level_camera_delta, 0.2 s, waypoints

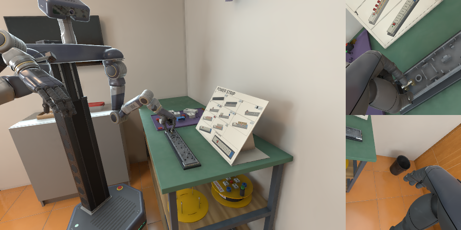R -378 141 519, 0 100 0, 94 0 -35, 96, tips 15 -12 123, 21 106 124, 4 106 125, -13 107 122, -28 104 102. L -47 411 931, 0 100 0, -98 0 -21, 5, tips 15 -33 124, 16 -61 125, 7 -44 74, -10 -40 66, -21 -39 59. Base. Camera 454, -2 33 95, 100 6 0

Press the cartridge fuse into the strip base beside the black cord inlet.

R500500500t500500500 L500506500500500500499t500500500i499501500m500500500r500500500l500500500 B500500500
